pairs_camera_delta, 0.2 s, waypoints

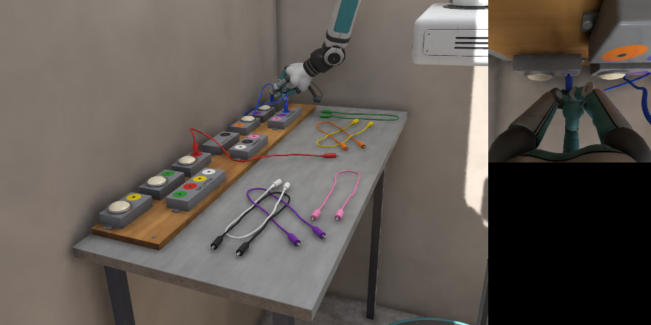R 108 -238 1605, -70 45 56, -72 -46 -53, 21, tips 0 22 114, -6 5 130, 3 10 144, 15 -17 85, -13 1 145. Base. Camera 473, -5 -92 -38

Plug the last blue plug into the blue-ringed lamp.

position x=-2 y=+7 z=+4 rotation rx=-1.6 ry=+1.4 rz=-3.2 grip=-15 thumb thumb_x=+0 thumb_y=+3 thumb_z=-4 index index_x=-10 index_y=+0 index_z=-10 middle middle_x=-4 middle_y=-6 middle_z=-4 ring ring_x=-3 ring_y=+1 ring_z=+8 little little_x=+9 little_y=+2 little_z=-6
